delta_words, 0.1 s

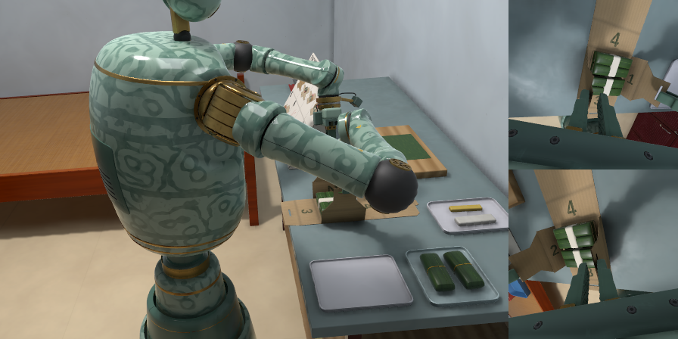R 195 652 1148, -3 92 39, 5 39 -92, 14. L 183 635 1319, 3 94 -34, 6 -34 -94, 14. Base. Camera 1575, -3 46 89, 100 6 0

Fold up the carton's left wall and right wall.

R left 1 down 1 away 1 tipnear 6 close 1 L near 1 tipaway 5 tipleft 1 close 1 B500500500
